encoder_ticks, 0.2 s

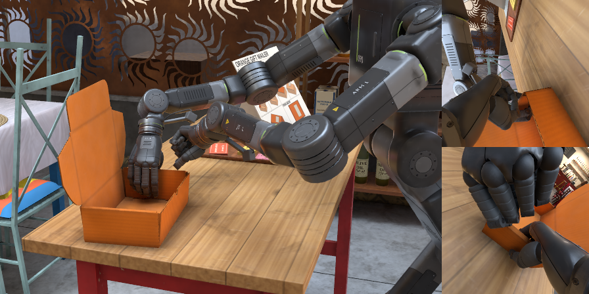R joints 53 17 -47 50 78 -69 -65, 565 -104 26, -1 0 -100, 20 98 0, 5, tips 16 40 122, 22 60 124, 4 59 124, -12 58 120, -28 59 110. L joints 54 19 -77 91 34 -37 -33, 514 -80 93, 70 -7 -71, 10 99 0, 0, tips 16 -41 106, 20 -50 107, 6 -45 63, -10 -43 56, -22 -42 51. Torso joints 357. Base. Camera 550 1334 574, -10 -95 -29, -99 11 0
2648,2238,1510,2619,2933,1268,1308,5,16,40,122,22,60,124,4,59,124,-12,58,120,-28,59,110,2658,2265,1173,3085,2440,1625,1669,0,16,-41,106,20,-50,107,6,-45,63,-10,-43,56,-22,-42,51,357,0,0,2048

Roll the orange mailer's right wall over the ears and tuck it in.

2648,2239,1510,2620,2934,1269,1308,0,15,60,114,21,44,117,5,52,120,-12,53,118,-28,59,110,2657,2266,1166,3074,2450,1641,1656,0,20,-58,94,23,-35,95,6,-44,63,-10,-43,56,-21,-42,51,357,0,0,2048
